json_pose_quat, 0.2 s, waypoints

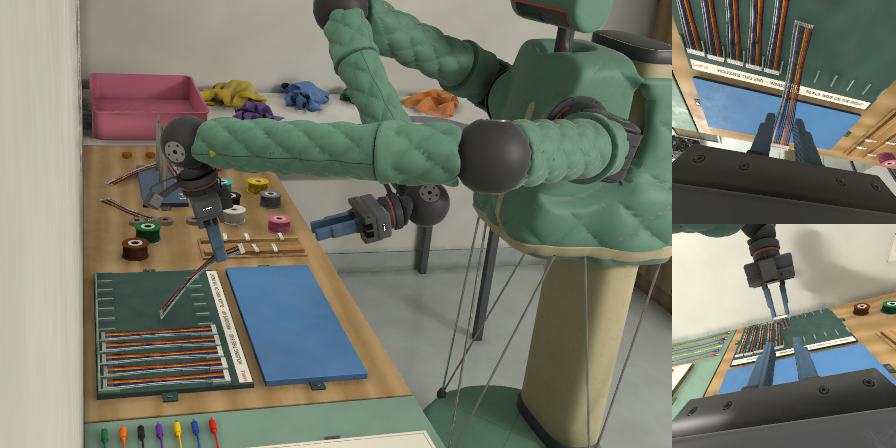R 679 318 959, 97 0 -24, 0 -100 0, 26. L 863 326 928, -29 0 -96, 1 -100 0, 26. Base. Camera 1077 1688 1545, -28 -89 -37, -96 26 9
{"right": {"position": [0.679, 0.318, 0.959], "rotation": [0.002, -0.786, 0.001, -0.618], "gripper": 0.026}, "left": {"position": [0.863, 0.326, 0.928], "rotation": [0.002, -0.989, -0.003, 0.146], "gripper": 0.026}, "base": [0.000, 0.000, 0.000]}

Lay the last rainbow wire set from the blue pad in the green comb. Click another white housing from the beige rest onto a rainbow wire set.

{"right": {"position": [0.641, 0.308, 0.932], "rotation": [0.000, -0.892, 0.000, -0.452]}, "left": {"position": [0.930, 0.327, 0.905], "rotation": [0.001, -1.000, -0.004, 0.014], "gripper": 0.000}, "base": [0.000, 0.000, -0.001]}
